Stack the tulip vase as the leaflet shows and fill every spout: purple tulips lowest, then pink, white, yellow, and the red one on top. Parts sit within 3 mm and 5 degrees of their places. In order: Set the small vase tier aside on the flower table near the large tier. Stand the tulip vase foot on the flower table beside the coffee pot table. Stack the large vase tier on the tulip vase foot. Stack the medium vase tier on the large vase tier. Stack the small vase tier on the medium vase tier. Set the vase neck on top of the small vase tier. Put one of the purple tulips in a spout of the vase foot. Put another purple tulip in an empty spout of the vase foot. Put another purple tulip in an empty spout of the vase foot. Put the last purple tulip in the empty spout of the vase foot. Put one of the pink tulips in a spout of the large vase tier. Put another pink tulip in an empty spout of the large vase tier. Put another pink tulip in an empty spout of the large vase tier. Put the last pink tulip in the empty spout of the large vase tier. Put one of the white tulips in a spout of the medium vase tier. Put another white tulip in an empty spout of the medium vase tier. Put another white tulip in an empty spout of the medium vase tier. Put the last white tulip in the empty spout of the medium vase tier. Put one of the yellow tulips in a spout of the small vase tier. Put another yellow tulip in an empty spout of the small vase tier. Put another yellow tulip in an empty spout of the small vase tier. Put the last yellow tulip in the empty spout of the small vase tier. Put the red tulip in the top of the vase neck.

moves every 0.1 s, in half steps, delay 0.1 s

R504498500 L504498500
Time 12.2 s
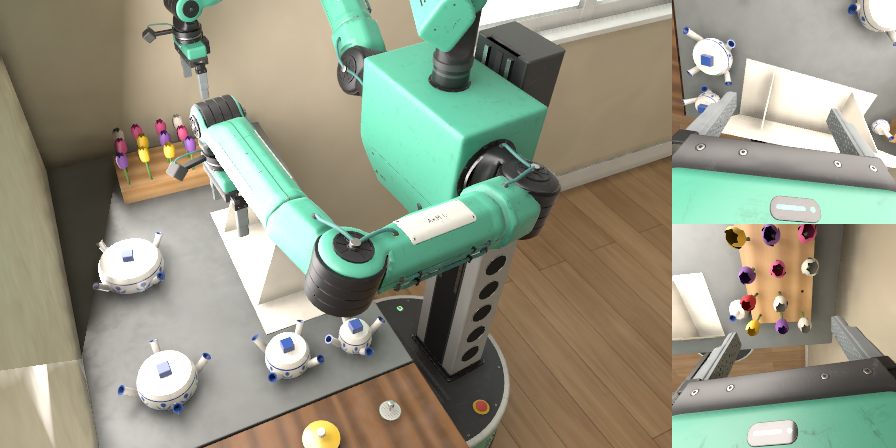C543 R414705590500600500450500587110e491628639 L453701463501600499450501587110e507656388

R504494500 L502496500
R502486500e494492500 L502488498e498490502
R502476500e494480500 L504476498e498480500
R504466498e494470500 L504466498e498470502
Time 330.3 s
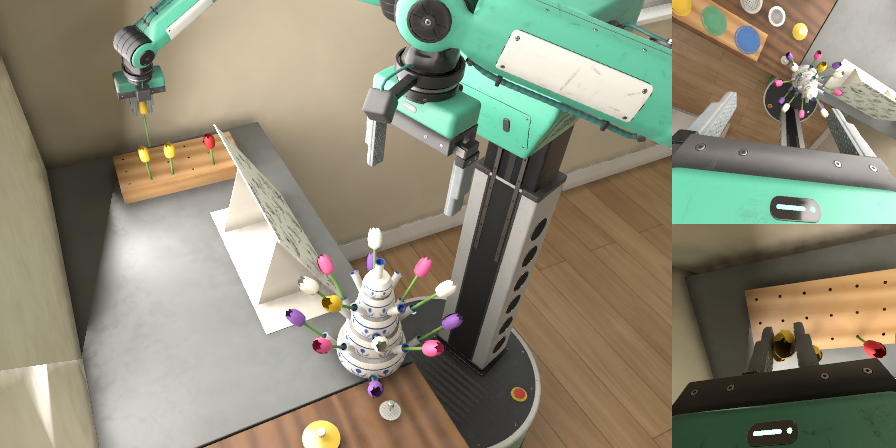C543 R383712574482595527590504544024e462622610 L524616385500600500432500573110e612583360

R558424440490482491500
R558434430490482491497
R560442424488482491509
R561446420487480493500
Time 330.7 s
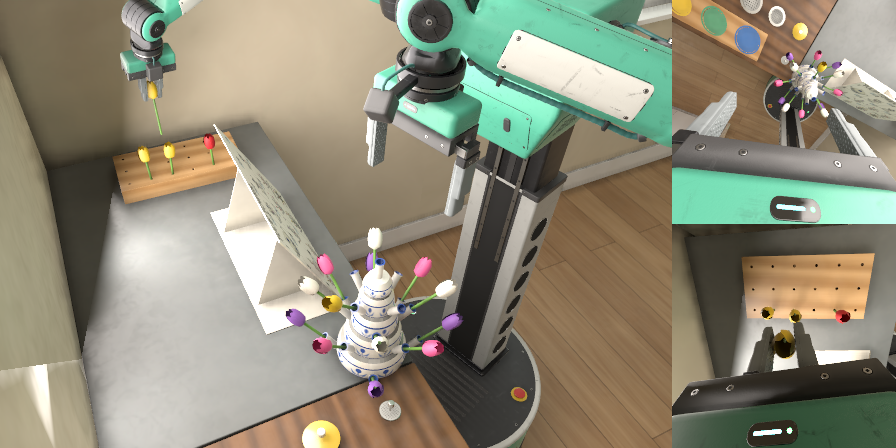C543 R394696562485597518583503555023e467618616 L524616385500600500432500573110e612583360

R561448418487480493500
R564450417487480493500
R564454415487480493500
R566456415487480495500
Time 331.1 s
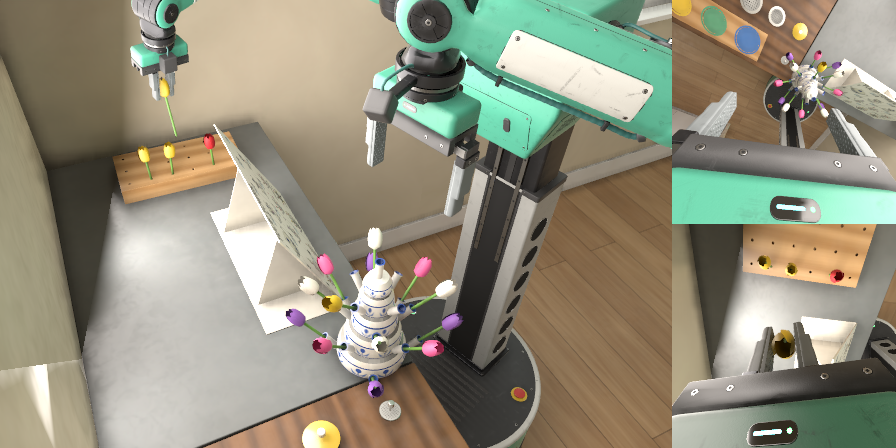C543 R407685545488599507575504566023e468618616 L524616385500600500432500573110e612583360

R567460418487480495500
R571462419487480495500
R574468417486480497500
R575474419486480497500
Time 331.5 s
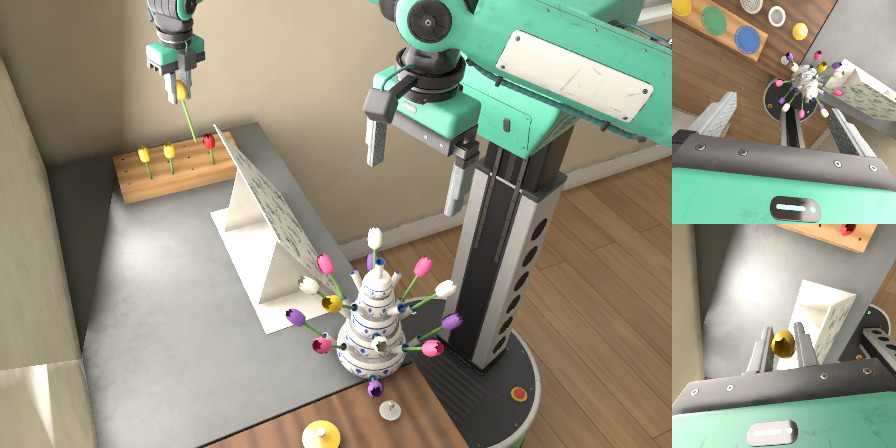C543 R421676527491600496564508576023e465618614 L524616385500600500432500573110e612583360

R578480418484480496500
R580484419484480496500
R581492421486480499500e471502466 Le496504499
R581500423486480499500
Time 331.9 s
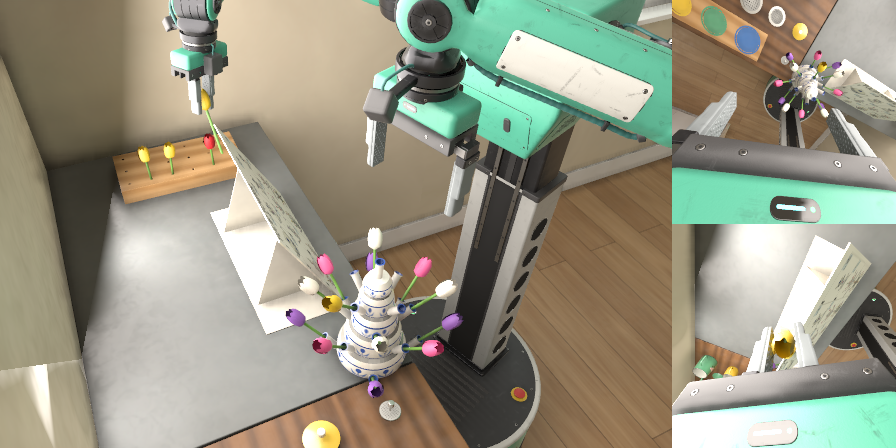C543 R437672510495599485553516584023e461620609 L524616385500600500432500573110e612583360

R579506420485480501500
R581516421486482499500
R580522425488484499500
R580526427487484501500
